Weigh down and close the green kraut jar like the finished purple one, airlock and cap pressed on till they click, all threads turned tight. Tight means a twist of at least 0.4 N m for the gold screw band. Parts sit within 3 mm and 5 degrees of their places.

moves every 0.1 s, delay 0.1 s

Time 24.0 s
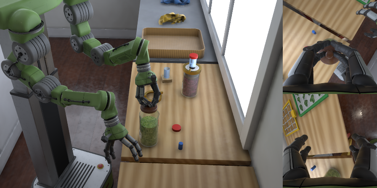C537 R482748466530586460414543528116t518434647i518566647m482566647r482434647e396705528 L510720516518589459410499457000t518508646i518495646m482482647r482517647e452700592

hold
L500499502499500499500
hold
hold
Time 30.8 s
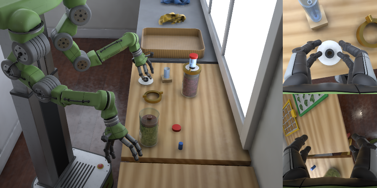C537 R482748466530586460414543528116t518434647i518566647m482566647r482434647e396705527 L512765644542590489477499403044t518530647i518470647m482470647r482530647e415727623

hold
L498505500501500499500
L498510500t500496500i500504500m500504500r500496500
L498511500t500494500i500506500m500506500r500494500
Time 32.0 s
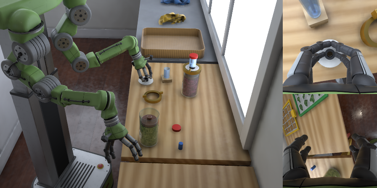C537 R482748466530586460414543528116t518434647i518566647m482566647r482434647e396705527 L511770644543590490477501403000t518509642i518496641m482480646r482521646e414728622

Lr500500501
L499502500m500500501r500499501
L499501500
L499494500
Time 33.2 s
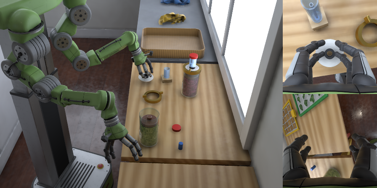C537 R482748466530586460414543528116t518434647i518566647m482566647r482434647e396705527 L511763644543590490477500403024t518520646i518480647m482478647r482521647e415726623

L500494491500502501500m500503499
L500489480499504502500m500504499
L501483468498507504500r500496499
L502477458498510505500
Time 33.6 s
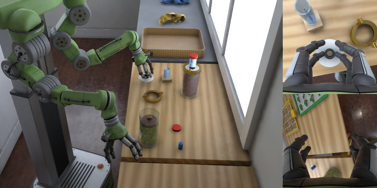C537 R482748466530586460414543528116t518434647i518566647m482566647r482434647e396705527 L512757633538591486470498405024t518520646i518480647m482479647r482521647e416725624

L503475453497511505500m500504498r500496498
L503475451497511504500
L502475450497511504500e518491501
L501475450497511503500m500505499
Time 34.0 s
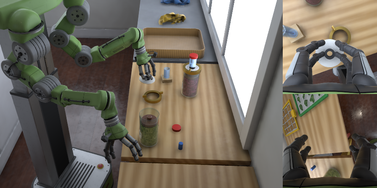C537 R482748466530586460414543528116t518434647i518566647m482566647r482434647e396705527 L513748614531593479457494410024t518520646i518480647m482479646r482521646e422720625

L500475450497511502500
L499477449497511501500r500495499
L499477449497511500500
L499477449497511499500
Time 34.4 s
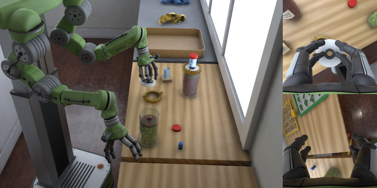C537 R482748466530586460414543528116t518434647i518566647m482566647r482434647e396705528 L513738592525592471444490418024t518520646i518480647m482479647r482521646e430715623

L499477448498511498500
L498477448498511498500m500505499e519492486
L498478449498511498500e520494484
L498479448498510497500
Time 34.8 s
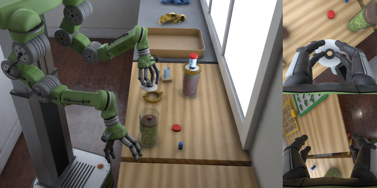C537 R482748466530586460414543528116t518434647i518566647m482566647r482434647e396705528 L513729570523591466431491428024t518520646i518480647m482479647r482521647e438711618

L498479448498510497500
L497480448498511496500m500506499r500494499
L497481447498511496500
L497482447499510496500
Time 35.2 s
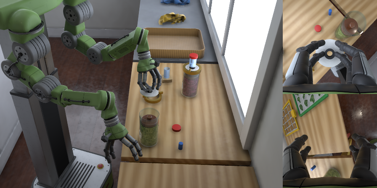C537 R482748466530586460414543528116t518434647i518566647m482566647r482434647e396705528 L512721546521590461420493440024t518520646i518480647m482479647r482521647e445706608

Re500499500 L497486446499510496500m500506498e517491470
L496491446499510497500e516492470
L496499451500509497500e512493472
Re501501499 L496507458501508497500e508497475
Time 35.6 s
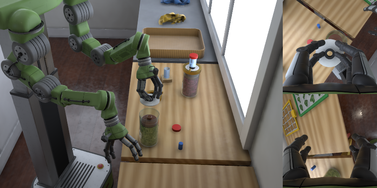C537 R482748466530586460414543528116t518434647i518566647m482566647r482434647e396705528 L511718523519589459412497452024t518520646i518480647m482479647r482521647e452702595

L497512472501506498500e504502485
Re501499499 L498513486r500493498e501506493
L498509496499501499500
Lm500506498
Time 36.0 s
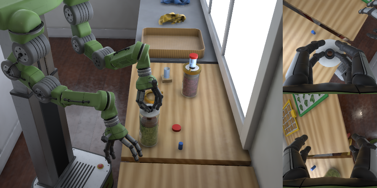C537 R482748466530586460414543528116t518434647i518566647m482566647r482434647e396705528 L511723515519590460410499457024t518520646i518480647m482479647r482521647e453704591

hold
hold
Lr500493497
L500500501
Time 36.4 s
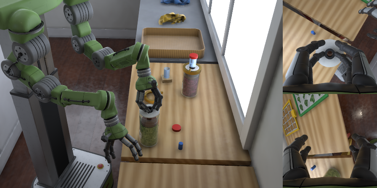C537 R482748466530586460414543528116t518434647i518566647m482566647r482434647e396705528 L511723515519589459410499457024t518520646i518480647m482479647r482521647e452704591

L500501501
L499502501r500493498
L499504502m500507498
L499506502
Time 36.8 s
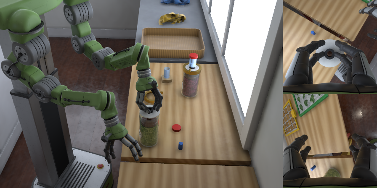C537 R482748466530586460414543528116t518434647i518566647m482566647r482434647e396705528 L511725515519589459410499457024t518520646i518480647m482479647r482521646e452704591

L499507501
L499506501t500503500i500497500m500504498r500496499
L499504501t500508500i500491500m500497498r500503499
Lt500508500m500496498r500504499
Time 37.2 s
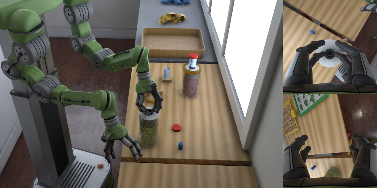C537 R482748466530586460414543528116t518434647i518566647m482566647r482434647e396705528 L511727515519589459410499457031t518524647i518477647m482478646r482521646e452706592

Lm500495499r500505499
Lm500495501r500505501
Lm500496502r500505501
hold
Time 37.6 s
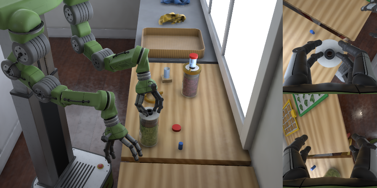C537 R482748466530586460414543528116t518434647i518566647m482566647r482434647e396705528 L510727515519589459410499457042t518529647i518471647m482473646r482528646e452706592

Lm500498501
hold
Lm500497500
Lm500497501
L500498501
L500489502
L500480504500501500500
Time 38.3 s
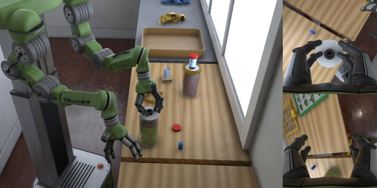C537 R482748466530586460414543528116t518434647i518566647m482566647r482434647e396705528 L511726515519589459410499457042t518529647i518471647m482470647r482529646e452705591

L500478512502505499500m500501499
L501481523505509497500t500503500i500497500m500498499r500503500
L502487532506513496500t500508500i500491500m500492499r500509500
L503493537507516496500t500513500i500486500m500487500r500514500
